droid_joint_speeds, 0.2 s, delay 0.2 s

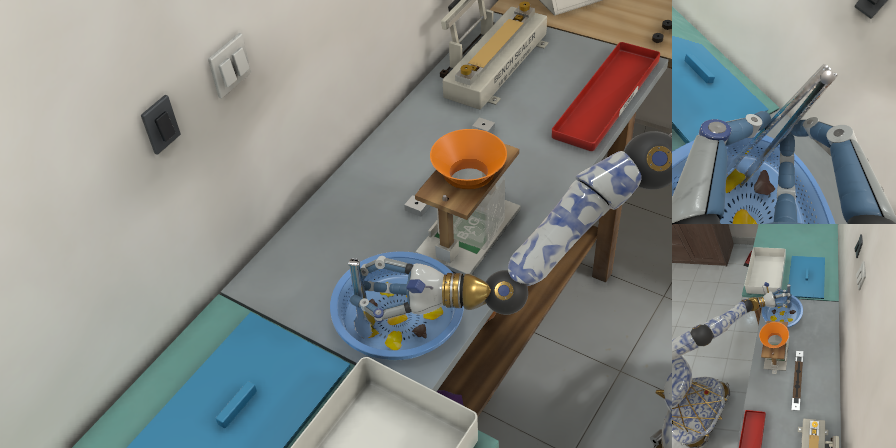R joints -47 85 47 51 14 -51 28, 510 718 123, 76 64 -6, 65 -76 11, 20, tips 0 -26 146, 9 11 143, -9 10 143. Torso joints 492. Base. Camera -343 1258 1330, 60 -36 -72, -62 -78 -12

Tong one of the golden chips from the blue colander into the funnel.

[0.18, -0.38, 0.07, 0.42, 0.20, -0.03, -0.14, 0.97, 0.000, 0.000, 0.000, 0.000, 0.000, 0.000, 0.000, 0.000, 0.000, 0.000, 0.000, 0.000, 0.00]
